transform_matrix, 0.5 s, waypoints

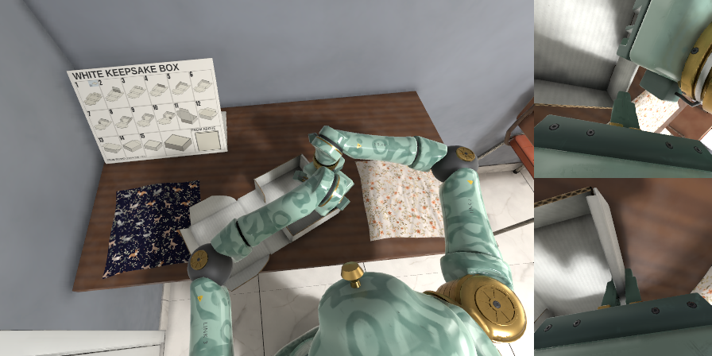R 561 -222 24, 0 0 -100, 7 -100 0, 9. L 480 -219 80, 14 -44 -89, 23 -86 46, 0. Base. Camera 270 90 764, 45 -21 -87, -46 -89 -2
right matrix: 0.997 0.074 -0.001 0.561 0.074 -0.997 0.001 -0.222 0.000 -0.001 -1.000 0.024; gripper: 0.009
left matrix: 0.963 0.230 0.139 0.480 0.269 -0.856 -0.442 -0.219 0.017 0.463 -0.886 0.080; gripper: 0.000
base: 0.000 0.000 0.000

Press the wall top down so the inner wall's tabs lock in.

right matrix: 0.997 0.074 -0.001 0.561 0.074 -0.997 0.001 -0.223 -0.001 -0.001 -1.000 0.023; gripper: 0.007
left matrix: 0.963 0.232 0.137 0.481 0.269 -0.856 -0.442 -0.220 0.015 0.462 -0.887 0.077
